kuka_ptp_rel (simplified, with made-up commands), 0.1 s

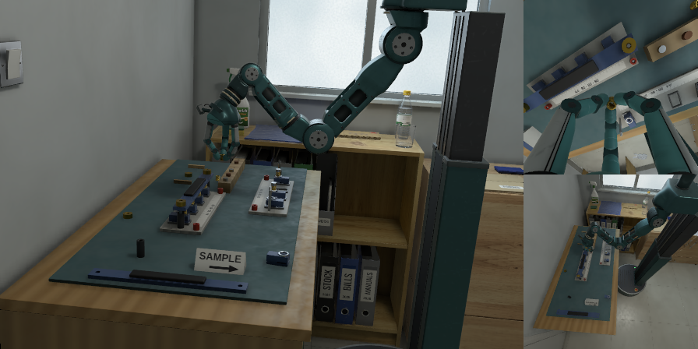R joints -3 31 105 18 -97 162, 559 63 1011, 3 2 -100, -86 -51 -3, 12, tips 0 -13 153, 13 7 153, -13 7 152. Torso joints 714. Base. Camera 275 1634 1409, 10 -96 -27, -99 -12 5

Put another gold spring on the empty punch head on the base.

PTP_REL {A1 -0.19, A2 -3.50, A3 4.44, A4 1.10, A5 -0.62, A6 -0.83}
GRIP(0.0)
